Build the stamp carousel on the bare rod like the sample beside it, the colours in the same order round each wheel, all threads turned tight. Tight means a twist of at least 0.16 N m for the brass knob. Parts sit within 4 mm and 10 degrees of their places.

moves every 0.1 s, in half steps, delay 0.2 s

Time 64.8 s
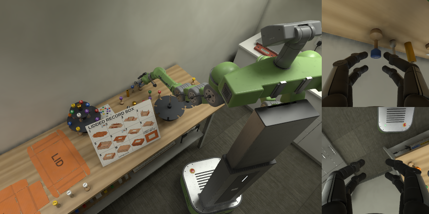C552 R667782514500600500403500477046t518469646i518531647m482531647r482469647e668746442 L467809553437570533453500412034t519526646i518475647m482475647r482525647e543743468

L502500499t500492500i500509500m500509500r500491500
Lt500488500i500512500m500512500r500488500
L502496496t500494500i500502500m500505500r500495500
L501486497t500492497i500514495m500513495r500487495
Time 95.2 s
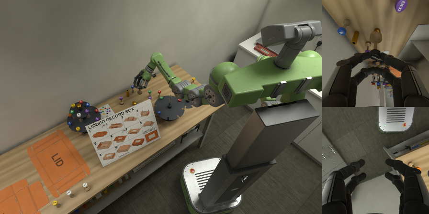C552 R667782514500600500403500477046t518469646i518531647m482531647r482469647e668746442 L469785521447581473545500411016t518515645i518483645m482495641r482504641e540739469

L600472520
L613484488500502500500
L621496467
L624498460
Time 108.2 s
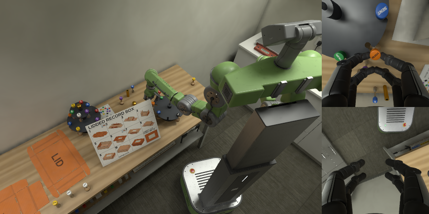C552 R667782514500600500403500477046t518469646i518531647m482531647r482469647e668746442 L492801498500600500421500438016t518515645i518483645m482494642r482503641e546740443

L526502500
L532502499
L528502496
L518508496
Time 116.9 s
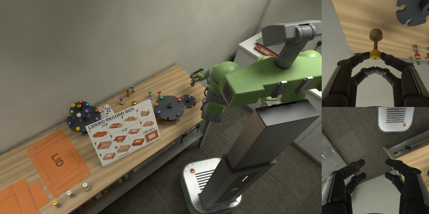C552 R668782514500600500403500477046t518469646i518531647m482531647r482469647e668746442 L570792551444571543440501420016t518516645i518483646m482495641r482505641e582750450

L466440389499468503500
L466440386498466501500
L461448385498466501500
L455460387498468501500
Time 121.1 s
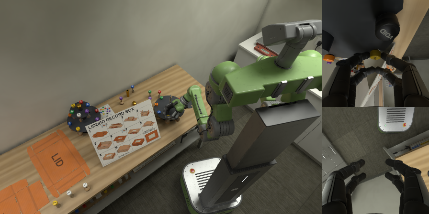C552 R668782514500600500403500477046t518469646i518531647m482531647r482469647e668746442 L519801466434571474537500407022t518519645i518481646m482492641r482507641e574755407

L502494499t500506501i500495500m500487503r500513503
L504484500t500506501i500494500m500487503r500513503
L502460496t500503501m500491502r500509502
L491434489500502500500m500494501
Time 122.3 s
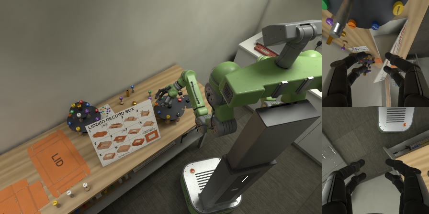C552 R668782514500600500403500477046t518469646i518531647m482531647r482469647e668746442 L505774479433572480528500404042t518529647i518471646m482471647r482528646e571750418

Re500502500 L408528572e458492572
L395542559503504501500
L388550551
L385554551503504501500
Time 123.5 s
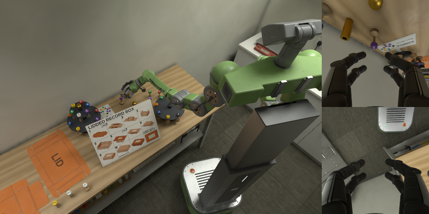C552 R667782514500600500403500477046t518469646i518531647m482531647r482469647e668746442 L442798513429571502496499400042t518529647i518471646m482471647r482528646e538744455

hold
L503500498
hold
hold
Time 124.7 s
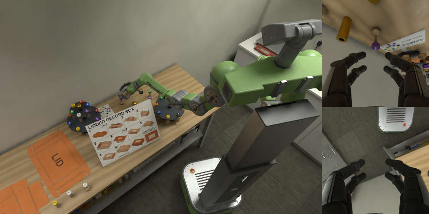C552 R667782514500600500403500477046t518469646i518531647m482531647r482469647e668746442 L439801514429570507490500400042t518529647i518471646m482471647r482529646e536744454

L471540502t500487496i500519495m500519495r500481495
L477534500t500499500i500501500m500501500r500499500
L488520500500500500500t500492498i500511497m500511497r500490497
Lt500505502i500493502m500493502r500508502
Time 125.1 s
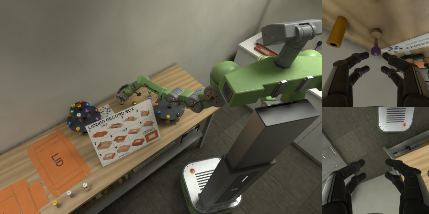C552 R667782514500600500403500477046t518469646i518531647m482531647r482469647e668746442 L434808515430571508490500401023t518520644i518482644m482482644r482518644e531740457

L503496498i500494502r500506502
Lt500506502i500492503
Lt500502500i500497501
hold
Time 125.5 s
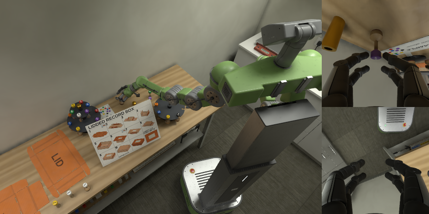C552 R667782514500600500403500477046t518469646i518531647m482531647r482469647e668746442 L433810515430571507490500401032t518524646i518476646m482477646r482523646e529738459

L502496499
hold
hold
hold
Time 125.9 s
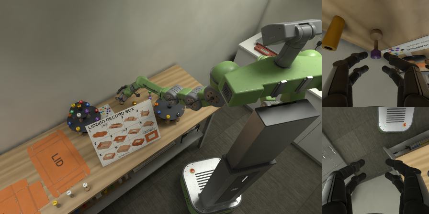C552 R667782514500600500403500477046t518469646i518531647m482531647r482469647e668746442 L433810515430571507490500401035t518525646i518475647m482476646r482525646e529738459

Lt500495500i500506500m500505500r500495500
Lt500490500i500511500m500510500r500489500
Lt500489500i500512500m500511500r500488500
L502496499t500497500i500506499m500505499r500495499
L503488498t500488494i500521490m500518491r500483491
L508478497t500476487i500535479m500530482r500470481
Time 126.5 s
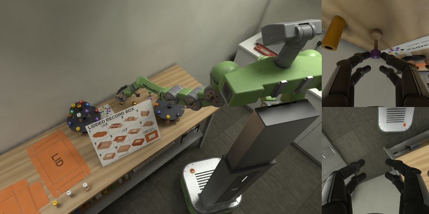C552 R667782514500600500403500477046t518469646i518531647m482531647r482469647e668746442 L433810515430571508490500401020t518518647i518482647m482484646r482516647e529738459

L526462500t500471483i500540474m500532478r500468478
L550448504i500538476m500526483r500474483
L582444507t500470484i500540475m500527483r500473483
L605446510
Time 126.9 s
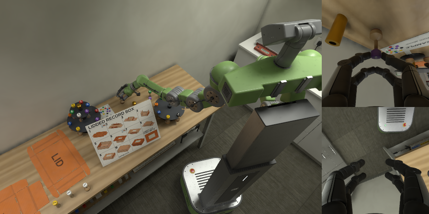C552 R667782514500600500403500477046t518469646i518531647m482531647r482469647e668746442 L435806515430571508490500401016t518517646i518485645m482495641r482505641e532741457

L618448511
L622450513498500501500
L622452513
L621452512
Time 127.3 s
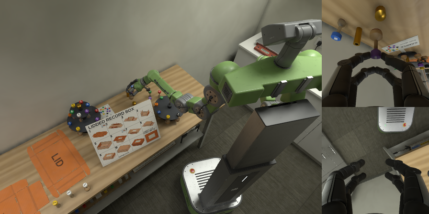C552 R668782514500600500403500477046t518469646i518531647m482531647r482469647e668746442 L458793517430571508489501401016t518516645i518484646m482495641r482505641e549749449

L621450512500500500500
L623450512
L623452512499500498500
L621452512
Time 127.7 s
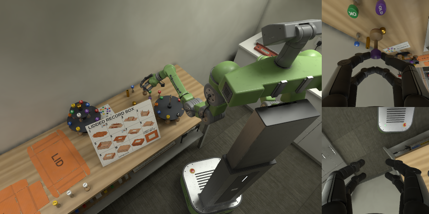C552 R667782514500600500403500477046t518469646i518531647m482531647r482469647e668746442 L480784519430570508489500401016t518516645i518484646m482495641r482505641e558751445

L621452512
L622452513500500500500
L622452513
L621452512
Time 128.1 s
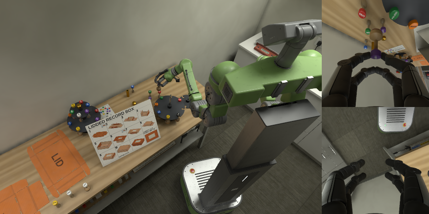C552 R668782514500600500403500477046t518469646i518531647m482531647r482469647e668746442 L509773522430571509488500401016t518516645i518484646m482495641r482505641e568749444

L616458505497500499500
L611470492
L593496463500500500500
L573520433
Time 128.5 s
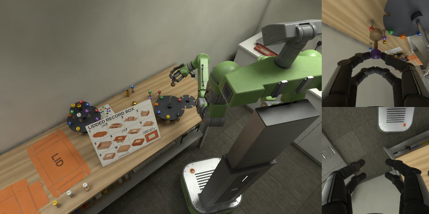C552 R668782514500600500403500477046t518469646i518531647m482531647r482469647e668746442 L531765524430571509488500401016t518516645i518484646m482495641r482505641e573746446

L557542410500500500500
L548554396
L545562391497500499500
L543566395
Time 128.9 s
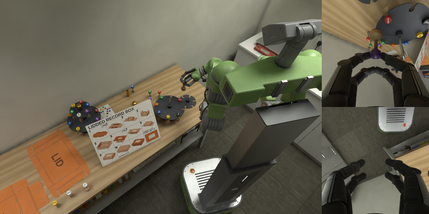C552 R668782514500600500403500477046t518469646i518531647m482531647r482469647e668746442 L549769510430571510487501401016t518516645i518484646m482495641r482505641e576749429

L536574411
L525584430
L503586460500500500500
L483578485
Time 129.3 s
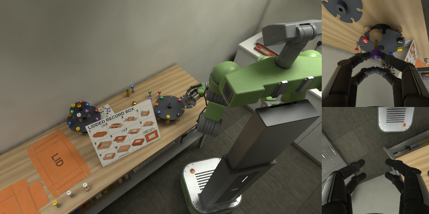C552 R668782514500600500403500477046t518469646i518531647m482531647r482469647e668746442 L556781492430571510486500401016t518516645i518484646m482495641r482505641e572752416

L475554497
L477528500
L486510500
hold
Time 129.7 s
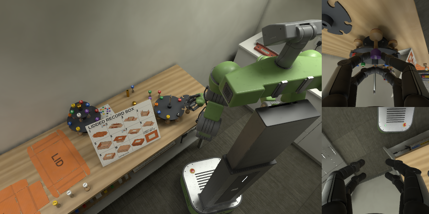C552 R668782514500600500403500477046t518469646i518531647m482531647r482469647e668746442 L555797487430571510486500401016t518516645i518484646m482495641r482505641e569757409

hold
hold
hold
hold
L499500498
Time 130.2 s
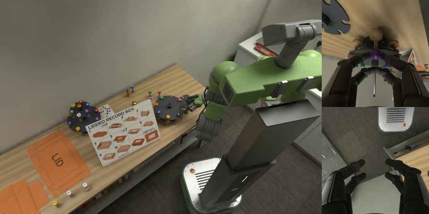C552 R668782514500600500403500477046t518469646i518531647m482531647r482469647e668746442 L553798487430571510486500401016t518516645i518484646m482495641r482505641e569757409

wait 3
L485500502
L472500504
L467502504
L473504503
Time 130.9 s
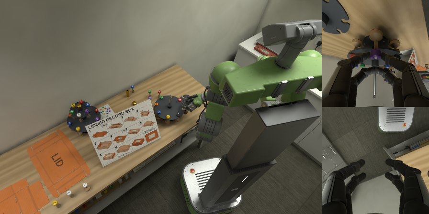C552 R668782514500600500403500477046t518469646i518531647m482531647r482469647e668746442 L551798487430571510486500401016t518516645i518484646m482495641r482505641e569758408

L483508499
L492510498
hold
hold
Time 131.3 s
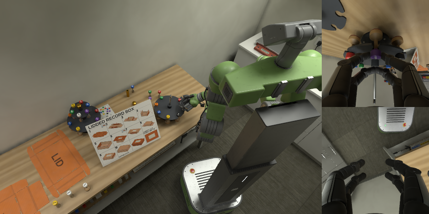C552 R668782514500600500403500477046t518469646i518531647m482531647r482469647e668746442 L546800488430571510486500401016t518516645i518484646m482495641r482505641e570758407

hold
L502500499t500484493i500522490m500515492r500485492
L502502499t500499500i500501500m500501500r500499500
Lt500501500i500499500m500499500r500501500
Lt500501500m500499500r500501500
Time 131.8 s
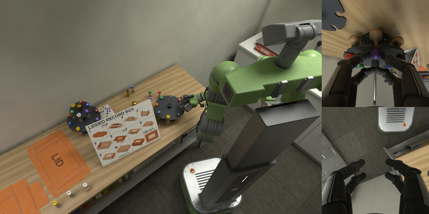C552 R668782514500600500403500477046t518469646i518531647m482531647r482469647e668746442 L546801488430571510486500401018t518517646i518483646m482494642r482506642e570758407

Lt500501499i500499499m500499499r500501499
Lt500502500i500499500m500498500r500502500
Lt500509500i500492500m500487502r500513502
Lt500509501m500484504r500515504
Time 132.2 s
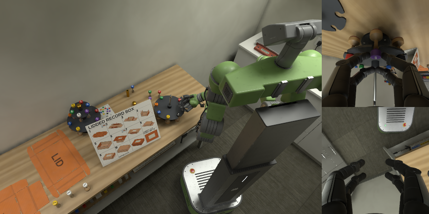C552 R668782514500600500403500477046t518469646i518531647m482531647r482469647e668746442 L546801488430571510486500401022t518519645i518481646m482493642r482508642e570758407

L501494497t500505500i500495500r500513503
L505484497t500506500i500493500m500488502r500513502
L501462497t500503500m500491501
L488436500500498500500
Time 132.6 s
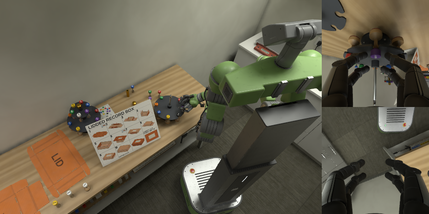C552 R668782514500600500403500477046t518469646i518531647m482531647r482469647e668746442 L546799488430571510486500401040t518529646i518473646m482476646r482524646e570758407

L471414502499496498500r500503501
L452398506499494498500
L437390509499492498500
L430388509500492500500
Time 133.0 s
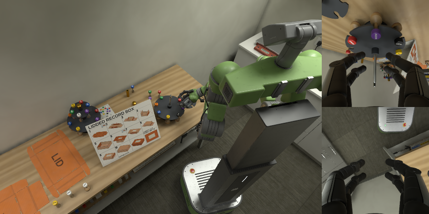C552 R668782514500600500403500477046t518469646i518531647m482531647r482469647e668746442 L542786488431572509488500401046t518531646i518469646m482470646r482530646e570756408

L429386507500492500500
L429386507500492500500
Re500502500 L426398499500492500500e492460548
L423418482500494500500
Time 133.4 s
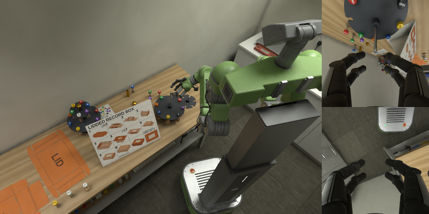C552 R668782514500600500403500477046t518469646i518531647m482531647r482469647e668746442 L526759491432573504494500400046t518531646i518469646m482470646r482531647e572749420

L415444459499494498500
L407472435499494498500
L400490419500492500500
L398498413500492500500
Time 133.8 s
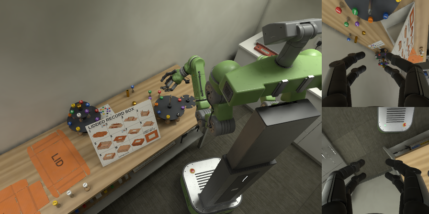C552 R668782514500600500403500477046t518469646i518531647m482531647r482469647e668747442 L508746483433574501498500400046t518531646i518469646m482470646r482531647e570745423

L400498412500492500500
L401500414500492500500
L401500414500492500500
Re500502500 L399500415500494500500e468500506
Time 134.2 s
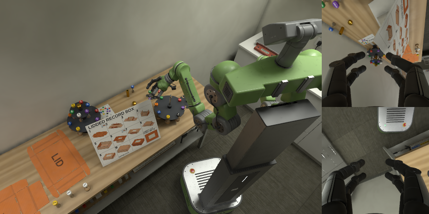C552 R668782514500600500403500477046t518469646i518531647m482531647r482469647e668747442 L489746467434575498503500400046t518531646i518469646m482470646r482531647e568747422

L398500413500494500500e458498505
L400500412500492500500e448496507
L401500414499492498500e440494502
L404502414499492498500e435492498
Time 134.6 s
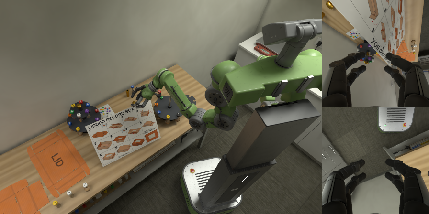C552 R668782514500600500403500477046t518469646i518531647m482531647r482469647e668747442 L467746449435576495508500400046t518531646i518469646m482470646r482531647e561748423

L416518416500492500500e449498490
L437542419502494499500e474508481
L460568421502494499500
L483590424500492500500
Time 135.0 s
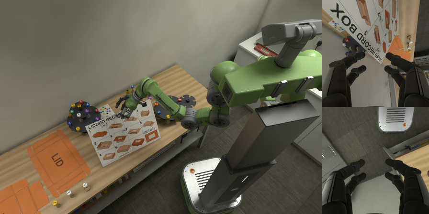C552 R667782514500600500403500477046t518469646i518531647m482531647r482469647e668747442 L446750429437577491514500401046t518531646i518469646m482470646r482531647e547747421

L496604427500492500500
L502612428500492500500
L502610428502492499500
L501608431501494497500
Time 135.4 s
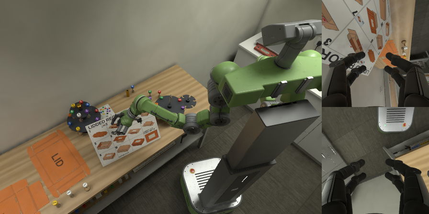C552 R667782514500600500403500477046t518469646i518531647m482531647r482469647e668747442 L444771413438578488519500402046t518531646i518469646m482470646r482531647e553753417

L500590443500494500500
L502564461500496500500
L503536479
L504514491
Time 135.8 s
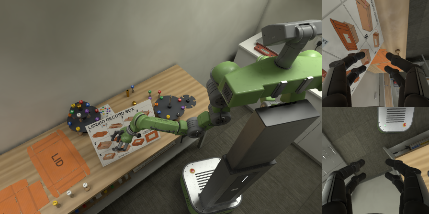C552 R667782514500600500403500477046t518469646i518531647m482531647r482469647e668747442 L443788402439578486523500403046t518531646i518469646m482470646r482531647e556757415

hold
hold
hold
hold
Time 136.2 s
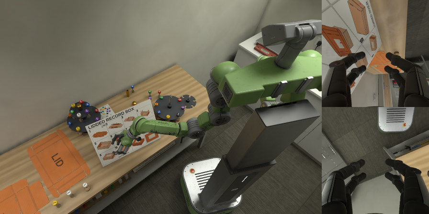C552 R667782514500600500403500477046t518469646i518531647m482531647r482469647e668747442 L443791400440579486523500403046t518531646i518469646m482470646r482531647e556757415

hold
L503500501
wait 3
B501502505
B503507519
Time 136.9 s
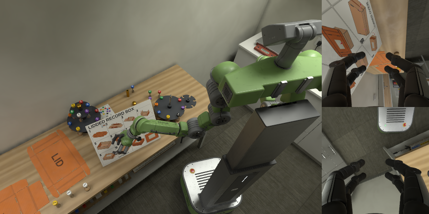C552 R667782514500600500403500477046t518469646i518531647m482531647r482469647e668747442 L444791400440579486523500403046t518531646i518469646m482470646r482531647e557757415

B505513538
B507519552
B507521558
B507520553
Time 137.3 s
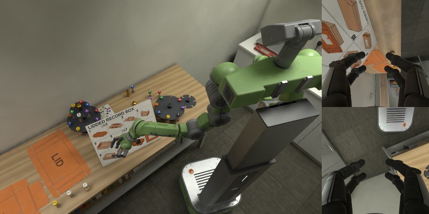C552 R660782517499600500404499471046t518469646i518531647m482531647r482469647e663747445 L443790391440578482528500404046t518531646i518469646m482470646r482531647e554758412

B505515541
B503508522
hold
hold
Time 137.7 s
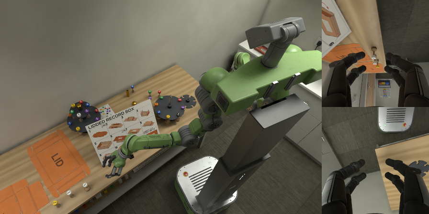C552 R632782521501600500410501457046t518469646i518531647m482531647r482469647e649747451 L436792364444579474542500409046t518531646i518469646m482470646r482531647e545757401

hold
hold
hold
hold
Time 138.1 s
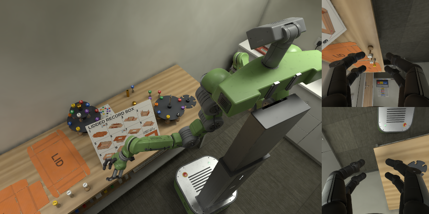C552 R633782521500600500410500456046t518469646i518531647m482531647r482469647e648747452 L439790362444578473543500410046t518531646i518469646m482470646r482531647e545758401

hold
hold
hold
hold
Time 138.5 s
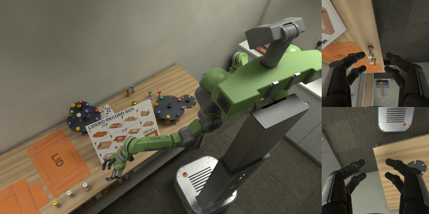C552 R631782521500600500410500456046t518469646i518531647m482531647r482469647e648747452 L437792362444579473543500410046t518531646i518469646m482470646r482531647e545757401

R503502501 L503500501
R500512500e500514500 L500512500e500514500
R499528498e500530500 L499530498e500530500
R501542497e500542500 L502542499e500542500
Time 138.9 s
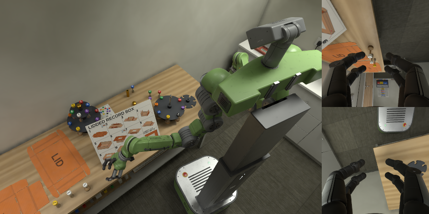C552 R632782522500600500410500456046t518469646i518531647m482531647r482469647e648748452 L438791362444578473543500410046t518531646i518469646m482470646r482531647e545758401

R502544499e500544500 L502542499e500544500
R503536501e500536500 L502534499e500540500
R503522501 L502518499e500524500
hold
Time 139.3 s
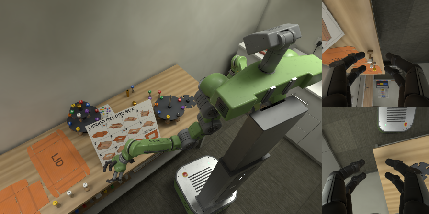C552 R632791521500600500410500456046t518469646i518531647m482531647r482469647e648757452 L438800362444579473543500410046t518531646i518469646m482470646r482531647e545767401

hold
hold
hold
L499500498r500499500
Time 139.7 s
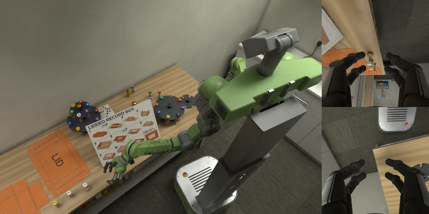C552 R632793521500600500410500456046t518469646i518531647m482531647r482469647e648758452 L438802362444578473543500410046t518531646i518469646m482470646r482531647e545768401

L483498496500498500500t500499500i500502500m500502500r500496499
L460496489502496499500t500492499i500512498m500512498r500487497
L424496481502492499500t500499500i500502500m500502500r500497499
L394496474501488497500t500501501m500498501r500503501
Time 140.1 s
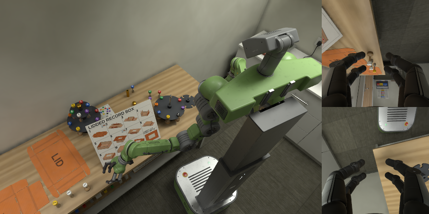C552 R632793521500600500410500456046t518469646i518531647m482531647r482469647e648758452 L434802361445579473545500410040t518528646i518472646m482473646r482526646e541767399

L380496471502488496500
L383494472502488496500
L411492478502490499500
L444492486500494500500m500499500
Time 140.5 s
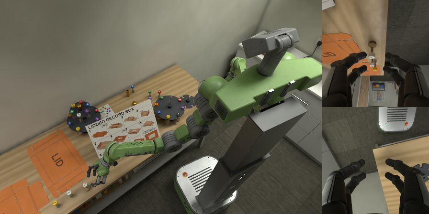C552 R632793521500600500410500456046t518469646i518531647m482531647r482469647e648758452 L413802356449580470551500414041t518529647i518472646m482472647r482528646e522761395

L477494493
hold
L503498501
hold
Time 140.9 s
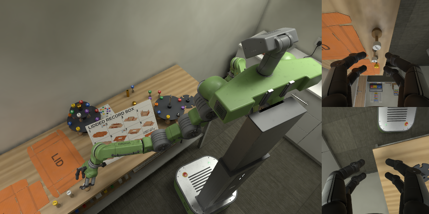C552 R632793521500600500410500456046t518469646i518531647m482531647r482469647e648758452 L402801353451581468554499416042t518529647i518472646m482471647r482528647e508753392

hold
hold
L502498499
hold
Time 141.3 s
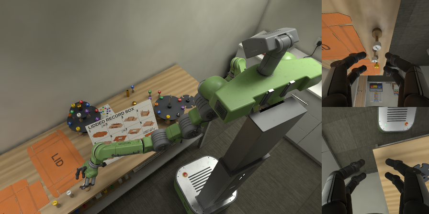C552 R632793521500600500410500456046t518469646i518531647m482531647r482469647e648758452 L402801354451581468554500416042t518529647i518472646m482471647r482528647e508753392

hold
L502508496t500498500m500501500r500499500
L502522492503498501500t500492498i500510498m500512497r500489497
L498532489t500498500i500501501m500502500r500498500
L493534488t500495499i500506499m500507499r500494499
